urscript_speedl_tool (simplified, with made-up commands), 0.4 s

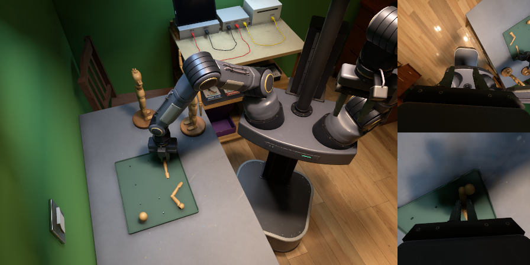R -148 1069 743, 0 100 0, 100 0 -4, 12. L 359 541 507, 0 100 0, -94 0 35, 44. Base. Camera 1088, 0 77 64, 100 1 0

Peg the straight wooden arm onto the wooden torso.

right: speedl(in_tool([0.040, -0.002, -0.130, 0.01, 0.00, 0.09]), a=5)
right: rq_move(255)
left: speedl(in_tool([0.000, 0.000, 0.000, 0.00, 0.00, 0.00]), a=5)
left: rq_move(153)
set_base([0.000, 0.000, 0.000])
